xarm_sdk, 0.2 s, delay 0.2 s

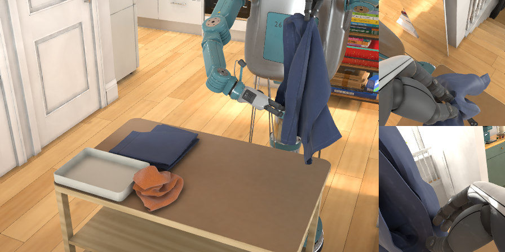R 491 71 1118, -64 55 -53, 66 76 -1, 19, tips 15 30 124, 21 64 125, 4 64 125. L 416 123 1409, 64 0 -77, 72 -34 60, 0, tips 17 -36 126, 22 -52 126, 4 -49 126. Base. Camera 1934 425 1829, -80 -38 -47, -43 90 0
right.set_servo_cartesian([491.3, 71.5, 1118.4, -179.0, -57.9, 138.3])
right.set_gripper_position(170)
right.move_thumb(14.9, 29.8, 124.1)
right.move_index(21.3, 63.8, 125.4)
right.move_middle(4.0, 64.2, 125.1)
left.set_servo_cartesian([415.5, 122.7, 1408.9, 142.2, -12.7, 74.4])
left.set_gripper_position(0)
left.move_thumb(17.3, -35.7, 126.0)
left.move_index(22.2, -52.1, 126.2)
left.move_middle(3.8, -48.7, 126.2)
base.move(0.0, 0.0, 0.0)

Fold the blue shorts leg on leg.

right.set_servo_cartesian([470.1, 84.8, 1114.5, -179.1, -58.0, 138.3])
right.set_gripper_position(173)
right.move_thumb(15.1, 30.2, 124.2)
right.move_index(21.2, 64.0, 125.5)
right.move_middle(4.0, 64.2, 125.0)
left.set_servo_cartesian([415.4, 122.6, 1409.7, 142.1, -12.8, 74.4])
left.move_thumb(16.8, -55.1, 119.9)
left.move_index(19.9, -40.1, 122.2)
left.move_middle(4.5, -42.6, 123.1)
base.move(-0.1, 0.0, 0.0)
